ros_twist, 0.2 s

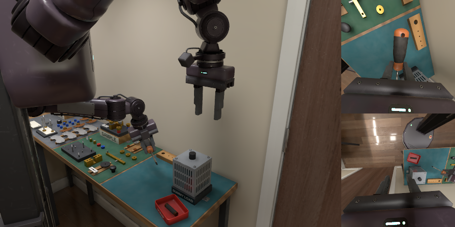R 400 -186 422, 0 0 -100, -51 86 0, 46. L 330 184 135, 26 3 -96, 96 -3 26, 26. Base. Camera 116 -721 647, 30 88 -36, 94 -33 -1

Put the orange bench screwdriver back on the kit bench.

right_twist: {linear: {x: 0.001, y: 0.002, z: 0.000}, angular: {x: 0.00, y: 0.00, z: 0.00}}
right_gripper: {position: 0.046}
left_twist: {linear: {x: -0.046, y: 0.055, z: -0.176}, angular: {x: -0.10, y: 0.67, z: 1.01}}
left_gripper: {position: 0.000}
cmd_vel: {linear: {x: 0.000, y: 0.000}, angular: {z: 0.00}}
